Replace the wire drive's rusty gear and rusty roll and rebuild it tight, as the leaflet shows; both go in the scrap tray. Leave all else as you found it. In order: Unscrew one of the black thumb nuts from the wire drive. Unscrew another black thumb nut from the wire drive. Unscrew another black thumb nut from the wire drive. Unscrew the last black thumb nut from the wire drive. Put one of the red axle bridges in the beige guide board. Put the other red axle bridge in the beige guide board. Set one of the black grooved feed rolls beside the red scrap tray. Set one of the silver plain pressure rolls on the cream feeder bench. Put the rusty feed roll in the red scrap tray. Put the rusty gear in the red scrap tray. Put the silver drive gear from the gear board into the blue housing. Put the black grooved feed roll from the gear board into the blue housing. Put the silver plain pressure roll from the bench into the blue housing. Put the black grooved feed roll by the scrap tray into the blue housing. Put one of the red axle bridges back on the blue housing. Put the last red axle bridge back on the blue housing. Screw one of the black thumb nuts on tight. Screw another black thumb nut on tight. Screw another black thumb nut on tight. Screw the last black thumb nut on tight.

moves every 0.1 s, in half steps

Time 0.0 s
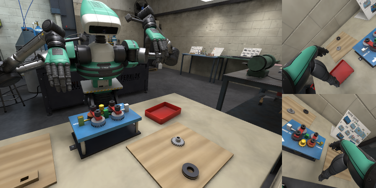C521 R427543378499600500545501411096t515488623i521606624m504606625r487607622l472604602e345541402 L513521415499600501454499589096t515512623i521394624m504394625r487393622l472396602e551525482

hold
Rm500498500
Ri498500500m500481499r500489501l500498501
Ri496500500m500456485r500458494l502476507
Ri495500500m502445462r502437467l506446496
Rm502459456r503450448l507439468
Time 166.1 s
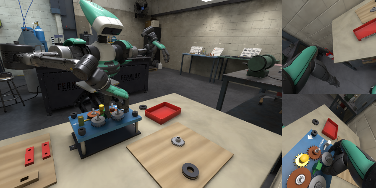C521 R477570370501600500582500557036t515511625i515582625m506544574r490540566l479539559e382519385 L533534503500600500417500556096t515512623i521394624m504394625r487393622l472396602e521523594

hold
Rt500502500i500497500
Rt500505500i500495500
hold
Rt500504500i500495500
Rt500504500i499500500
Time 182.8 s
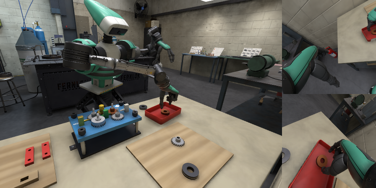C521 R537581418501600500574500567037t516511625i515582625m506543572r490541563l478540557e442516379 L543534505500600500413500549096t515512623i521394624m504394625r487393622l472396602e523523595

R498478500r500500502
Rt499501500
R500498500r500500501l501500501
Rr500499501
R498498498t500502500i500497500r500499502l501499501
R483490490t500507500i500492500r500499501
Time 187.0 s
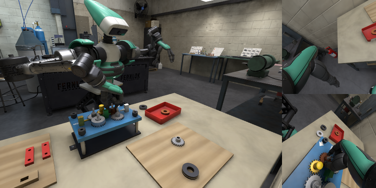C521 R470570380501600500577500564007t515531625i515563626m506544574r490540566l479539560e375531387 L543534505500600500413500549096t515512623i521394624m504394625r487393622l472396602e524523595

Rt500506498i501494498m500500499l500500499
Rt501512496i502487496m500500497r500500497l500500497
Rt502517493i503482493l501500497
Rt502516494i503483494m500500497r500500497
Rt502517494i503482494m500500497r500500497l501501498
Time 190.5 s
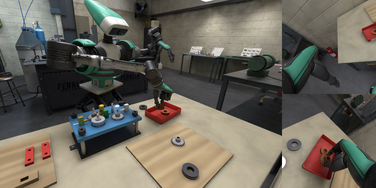C521 R526578409499600501574500567006t515533624i516561626m507545563r490543556l478542551e429516376 L543534505500600500413500549096t515512623i521394624m504394625r487393622l472396602e523523595

hold
R498498500500500498500
hold
hold
R500518498500498500500
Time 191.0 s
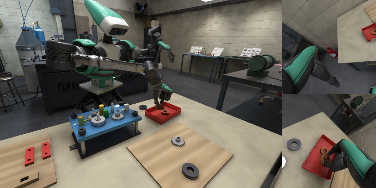C521 R526578408501600500574499567006t515533624i516561626m507545563r490543556l478542551e429516376 L543534505500600500413500549096t515512623i521394624m504394625r487393622l472396602e523523595

R500536496
R500548496
R498548498
R498538500
R500524500
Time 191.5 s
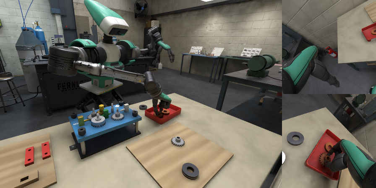C521 R525589408500600500573500568006t515533624i516561626m507545563r490543556l478542551e430520376 L543534505500600500413500549096t515512623i521394624m504394625r487393622l472396602e523523595

R500512500t503517495
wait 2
Rt503513496i502487495
R500500500t501504499i501495499
R500498500t500499500i500501500
Rt500499500i500501500
R498496500t500498500i500502500
R498494500t500498500i499502500
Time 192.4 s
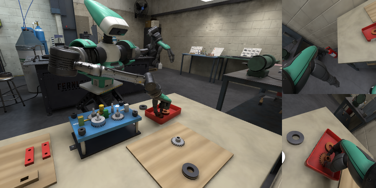C521 R525590408500600500573500568009t515530625i516563626m507545563r490543556l478542551e430521376 L543534505500600500413500549096t515512623i521394624m504394625r487393622l472396602e523523595

R500486500t500495500i499505500m500500502r500499501l500499501
R500476500498504500500t500495500i499506500m500501504r500499502l500500503e494480501
R500454500498516500500t500496500i500504500m500499506r500498506l500499504
R502440498500528500500m500499503r500499504l501498506
R504450483500532500500m500498505r500499507
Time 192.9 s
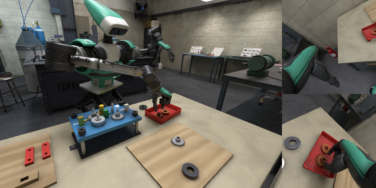C521 R526581408500600500581500559017t515525624i515570626m507544568r490541561l478541556e428516376 L543534505500600500413500549096t515512623i521394624m504394625r487393622l472396602e523523595

R508470461500532500500m499499505l500500502
R516490430500538500500m499500505r500499503l500500502
R524502405500546500500m500500502r500500502e496492500
R526506392500552500500m500500501r500500501l501499501e502490502
R528506390500554500500m500500501e510492503
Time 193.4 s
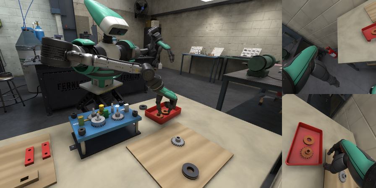C521 R530578388500600500597500525017t515525624i515570626m506543573r490540566l478540559e425513376 L543534505500600500413500549096t515512623i521394624m504394625r487393622l472396602e523522595

R528506390498556500500e519494504
R528506392498554500500e525492505
R525506399498550500500e529494507
R522506411498544498500e531496507
R515512440498530498500
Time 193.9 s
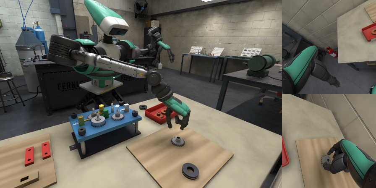C521 R537580361500600501598500478017t515525624i515570626m506543574r490540566l479539559e432512377 L543534505500600500413500549096t515512623i521394624m504394625r487393622l472396602e523523595

R507518471498514500500
R501514490
hold
hold
hold
